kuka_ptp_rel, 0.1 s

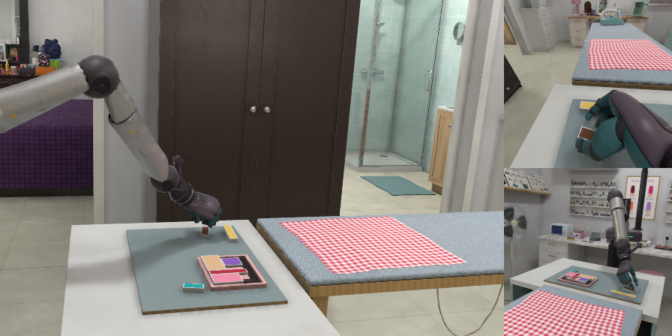R joints 9 69 19 78 5 -13 24, 748 95 49, 26 52 -81, 89 -45 0, 21, tips 15 22 124, 15 72 125, 6 43 74, -10 40 66, -22 39 60. Torso joints 762. Base. Camera 20 -1380 604, 50 84 -23, 86 -50 6

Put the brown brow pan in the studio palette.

PTP_REL {A1 -0.02, A2 0.01, A3 -0.01, A4 -0.03, A5 0.06, A6 0.01, A7 -0.05}
